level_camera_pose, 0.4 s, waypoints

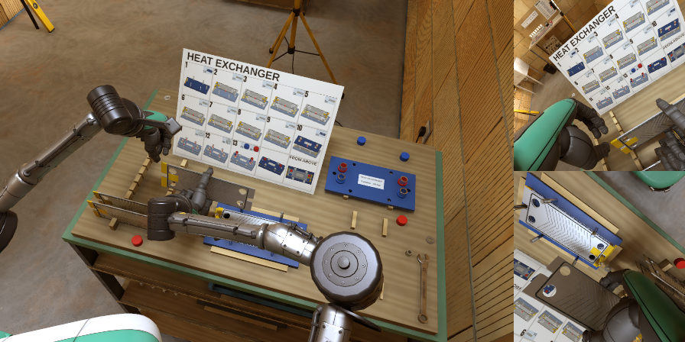R -86 734 495, 30 16 94, -12 98 -13, 64, tips 15 9 124, 24 91 125, 6 85 125, -10 41 59, -21 40 54. L -193 671 534, -2 99 -12, -25 -12 -96, 11, tips 15 -34 124, 24 -59 125, 7 -60 125, -10 -41 62, -21 -39 56. Base. Camera 907, 3 81 59, 100 -4 0
R478684374530516594488598487064t500500500i500500500m500500500r500500500l500500500 L452668383498599488475488404011t500500500i500500500m500500500r500500500l500500500 B500500500

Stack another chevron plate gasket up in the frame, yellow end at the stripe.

R489680366563525573451587512049t500504500i500496500 L431684377499600497475497403011r500500504l500500502
